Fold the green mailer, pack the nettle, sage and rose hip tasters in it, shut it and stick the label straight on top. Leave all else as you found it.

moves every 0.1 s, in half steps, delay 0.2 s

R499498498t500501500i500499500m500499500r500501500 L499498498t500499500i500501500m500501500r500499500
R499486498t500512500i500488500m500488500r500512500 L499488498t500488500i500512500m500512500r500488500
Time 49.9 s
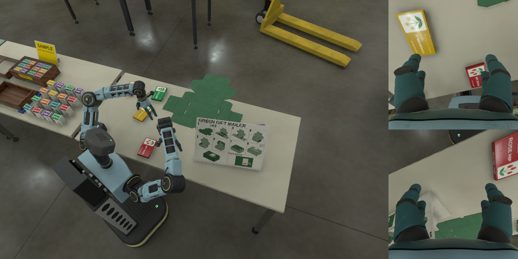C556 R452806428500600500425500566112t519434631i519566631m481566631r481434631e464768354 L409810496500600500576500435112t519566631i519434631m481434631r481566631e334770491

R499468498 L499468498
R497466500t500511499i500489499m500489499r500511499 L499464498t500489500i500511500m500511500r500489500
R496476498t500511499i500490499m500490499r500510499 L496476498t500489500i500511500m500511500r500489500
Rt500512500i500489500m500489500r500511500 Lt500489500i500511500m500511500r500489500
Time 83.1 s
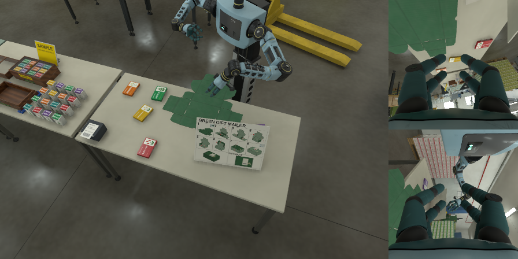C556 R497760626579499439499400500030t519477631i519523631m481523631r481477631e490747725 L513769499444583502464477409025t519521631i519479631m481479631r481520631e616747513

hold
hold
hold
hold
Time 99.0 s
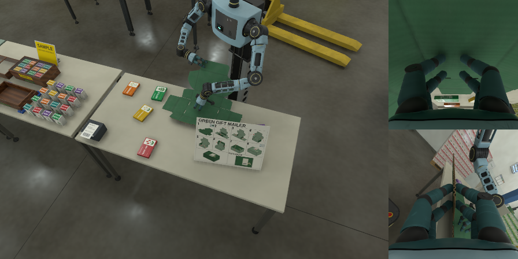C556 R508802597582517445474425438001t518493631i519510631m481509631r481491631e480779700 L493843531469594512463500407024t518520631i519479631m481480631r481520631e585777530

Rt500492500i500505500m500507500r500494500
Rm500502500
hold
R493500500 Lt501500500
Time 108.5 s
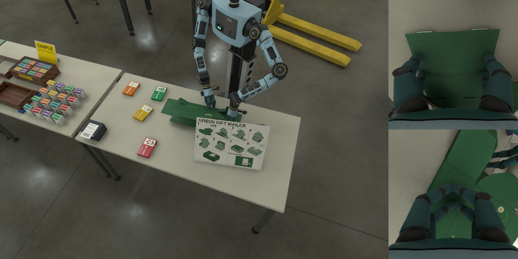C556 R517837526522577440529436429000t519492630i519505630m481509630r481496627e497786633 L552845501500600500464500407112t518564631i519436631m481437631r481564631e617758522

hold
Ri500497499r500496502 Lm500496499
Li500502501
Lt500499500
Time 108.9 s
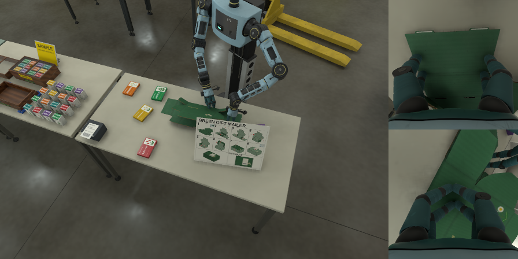C556 R517838525522577440529436429000t519492630i519505630m481509630r481496627e497785633 L552845501500600500464500407112t518564631i519436631m481436631r481564631e617758522

Lt500499501
Lt500500501
hold
Li500503501r500497501
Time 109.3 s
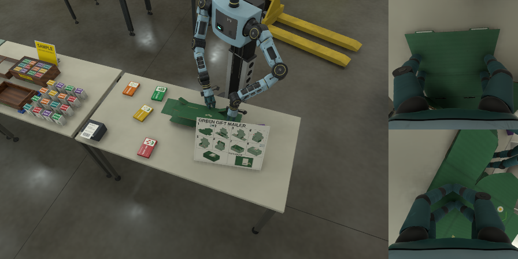C556 R517838525522577440529436428000t519492630i519506631m481509630r481496627e497785633 L552845501500600500464500407112t518564631i519435631m481436631r481564631e617758522

hold
Rm500497499 Lm500497499
hold
R502512499
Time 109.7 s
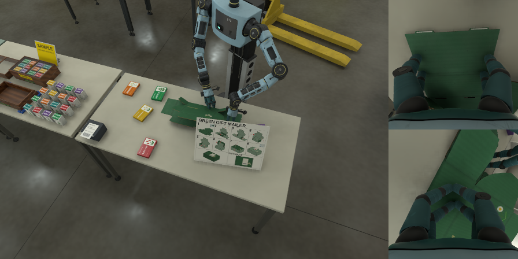C556 R517838525522577440529436428000t519492630i519506631m481509630r481496627e497785633 L552845501500600500463500407112t519564632i519436631m481436631r481564631e618758522

R502502499
R502494499 Lt500500499
R498490494503496498500
R497490490502492499500
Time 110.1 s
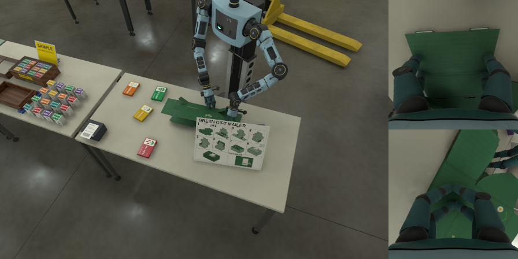C556 R517838525522577441529437428000t519492630i519506631m481509629r481496627e497785633 L552845501500600500463500407112t519564632i519436631m481436631r481564631e618757522

R495498484502490499500i500496498r500498501
R495508484500488500500 Lm500498499
R495518486499490498500 Li500504502
R497526492
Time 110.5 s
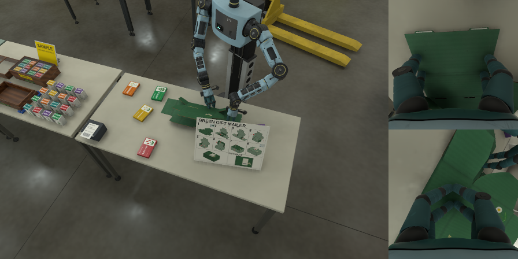C556 R517836524524578442530437428000t519492630i519506631m481508629r481493628e496784631 L552845501500600500463500407112t519564631i519435631m481435631r481564631e618757522

R498524497r500498502 Lt499500501
Rm500497500
hold
hold
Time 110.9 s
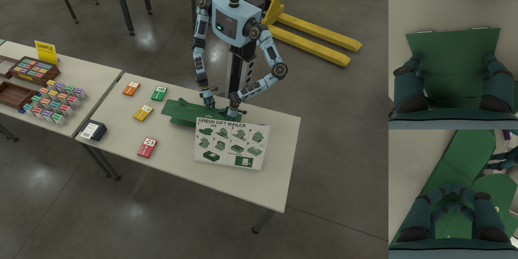C556 R516837523526577442533436430000t519492630i519505630m481509629r481496626e496783629 L552845501500600500464500407112t519565630i519436631m481436631r481565631e617758522

Lr500495502
R500518497 Lt499498501i500502501
Lm500499500
hold
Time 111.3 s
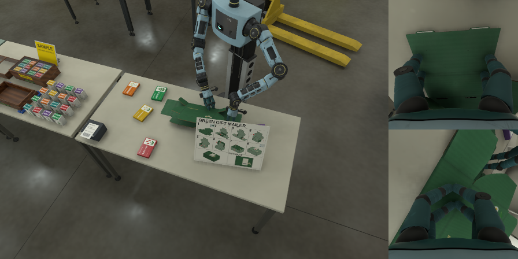C556 R516837523526577441533436431000t519492630i519505630m481509630r481497626e496783629 L552845501500600500464500407112t519565631i519437632m481435631r481565631e617758522

Lt499498500
R500516497504498499500 Li500502500
Lm500501500r500495501
hold
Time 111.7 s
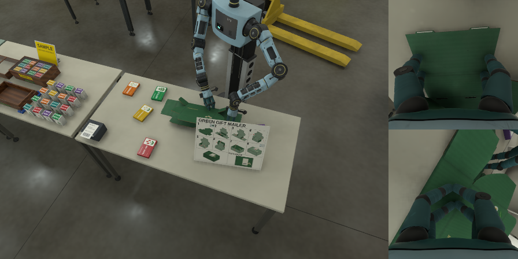C556 R516837523526577441533436431000t519492630i519505630m481509630r481497626e496783629 L552845501500600500464500407112t519564631i519436631m481435631r481565631e617758522

hold
Li500502501
Lt499498501m500501501r500494502
hold
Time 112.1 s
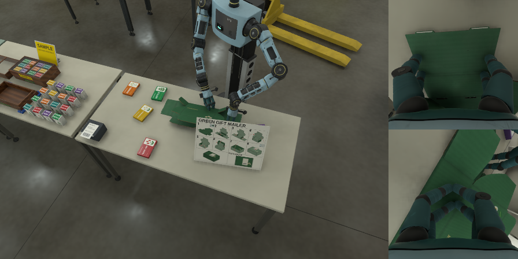C556 R516838523526577442533436431000t519492630i519505630m481509630r481497626e496783629 L552845501500600500464500407112t519564631i519436631m481435630r481565631e617758522

Lm500502501
hold
hold
Lm500503501
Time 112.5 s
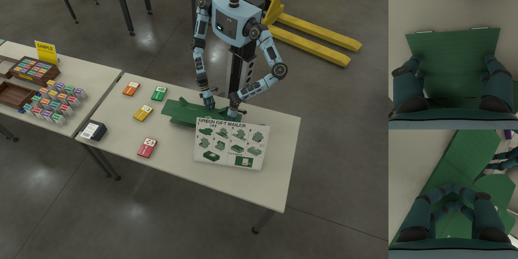C556 R516838523526577442533436431000t519492630i519505630m481509630r481497626e496783629 L552845501500600500464500407112t518564631i519436631m481435631r481564631e617758522

hold
hold
Lt499497501i500502502r500494503
hold
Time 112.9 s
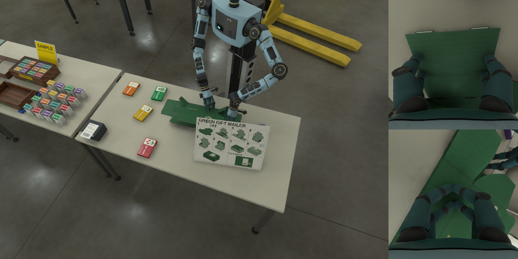C556 R516838523526577442533436431000t519492630i519505630m481509630r481497626e496783629 L552845501500600500464500407112t518564631i519436631m481435631r481564631e617758522

Lm500503501
Lm500504501
Rm500496499
Lt500498501m500504502
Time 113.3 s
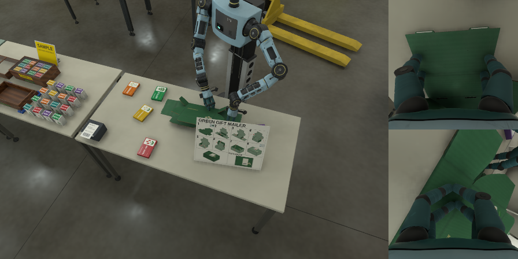C556 R516838523526577442533436431000t519492630i519505630m481509630r481497626e496783629 L552845501500600500464500407112t518564631i519436632m481435631r481564631e617758522

Ri500497498 Li500502500
hold
hold
Ri500497499 Lr500494501
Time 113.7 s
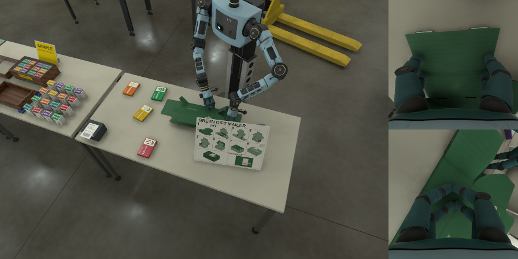C556 R516838522526577442533436430000t519492630i519506630m481509630r481497626e496783629 L552845501500600500463500407112t518564631i519436632m481435631r481564631e617758522

hold
hold
Lm500505501r500494502
hold
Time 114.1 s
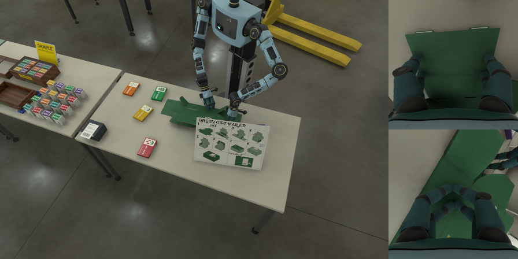C556 R516838522526577442533436430000t519493630i519506630m481509630r481497626e496783629 L552845501500600500463500407112t518564631i519436631m481435631r481564631e618758522

hold
hold
hold
Lm500505502
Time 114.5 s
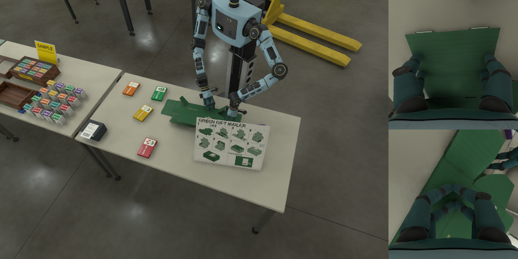C556 R516838522526577442533436430000t519493630i519506630m481509630r481497626e496783629 L552845501500600500463500407112t519564631i519436631m481435631r481564631e617758522

Ri500496499
hold
Li500503501
hold
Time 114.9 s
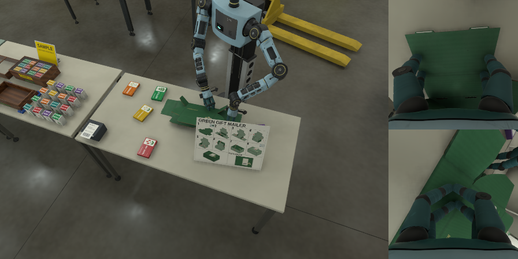C556 R516838522526577442533436430000t519493630i519506630m481509630r481497626e496782629 L552845501500600500463500407112t519564631i519436631m481435631r481564631e617758522

hold
Lm500506502
hold
hold
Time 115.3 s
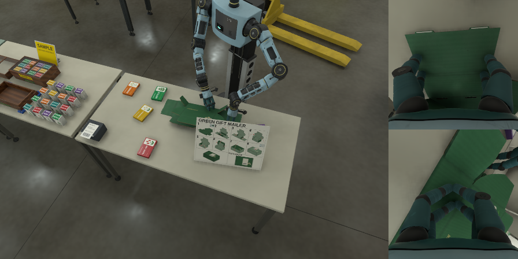C556 R516838522526577442533437430000t519493630i519506631m481510630r481497626e496782629 L552845501500600500463500407112t519564631i519436631m481435631r481564631e617758522

hold
Li500503502
hold
Lm500506503
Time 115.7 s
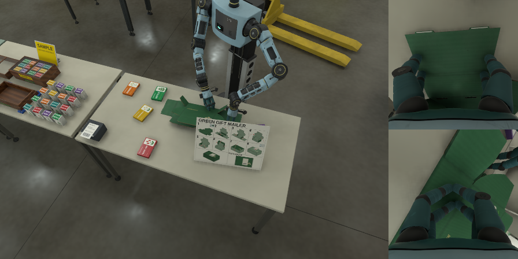C556 R516838522526577442533437430000t519493630i519506631m481510630r481497626e496782629 L552845501500600500463500407112t519564631i519436631m481435631r481564631e618758522

hold
hold
R503494510503492498500 Li500503501
R503480520504482499500
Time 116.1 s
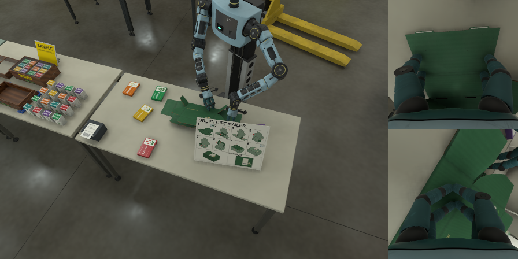C556 R516838522526577442533437430000t519493630i519506631m481510630r481497626e496782629 L552845501500600500463500407112t519564631i519436632m481435631r481564631e617758522

R503472530502474499500 Lm500507502
R503472540498468497500
R504478548494464495500 Lt500498500
R505484549491460492500m500497499 Lm500507502
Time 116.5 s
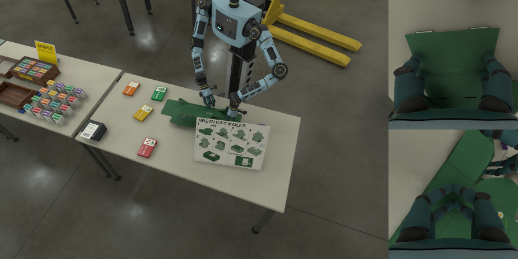C556 R517834527533578446542437435000t519493630i519506631m481508630r481493628e492783632 L552845501500600500463500407112t519564631i519436631m481435631r481564631e618757522

R505492552490460490500r500501500 Lr500495502
R506498554489460486500
R506502554488464484500 Li500504501m500507502
R500506553488468484500 Lt500499501
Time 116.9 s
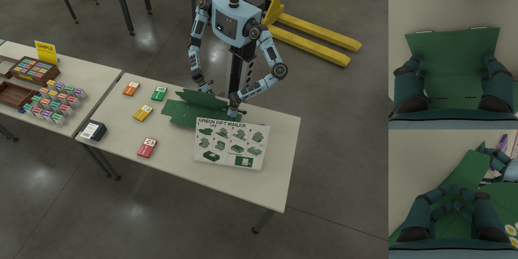C556 R518832534546574451551432447000t519493630i519506631m481507630r481492629e489785637 L552845501500600500463500407112t519564631i519436631m481435631r481564631e618757522

R462510559487476490500t500499501i500502501m500503502r500496502
R420510564489484496500 Lm500508501
R391510568490490500500t500500501i500501500m500501501r500498501
R380504567491492502500t500497500i500505500m500504501r500498501
